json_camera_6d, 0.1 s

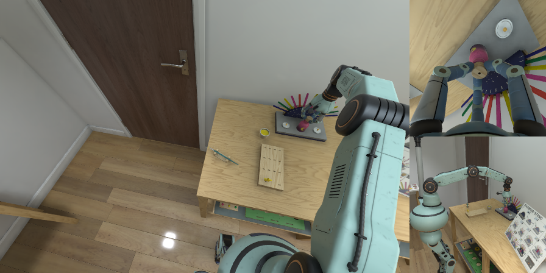R 534 -90 825, 0 54 84, -4 -84 54, 19, tips 0 -16 146, 18 11 146, -14 8 146. Base. Head 12 57. Camera 756, 0 -54 -84
{"arm": {"position": [0.534, -0.090, 0.825], "rotation": [-0.999, 0.032, -0.020, -0.038, -0.843, 0.536], "gripper": 0.019, "thumb": [0.000, -0.016, 0.146], "index": [0.018, 0.011, 0.146], "middle": [-0.014, 0.008, 0.146]}, "base": [0.000, 0.000, 0.000], "head": [0.211, 0.995]}

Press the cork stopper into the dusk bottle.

{"arm": {"position": [0.534, -0.090, 0.826], "rotation": [-0.999, 0.032, -0.019, -0.037, -0.844, 0.536], "gripper": 0.004, "thumb": [0.000, -0.006, 0.141], "index": [0.005, 0.003, 0.139], "middle": [-0.002, 0.002, 0.139]}, "base": [0.000, 0.000, 0.000], "head": [0.209, 0.993]}
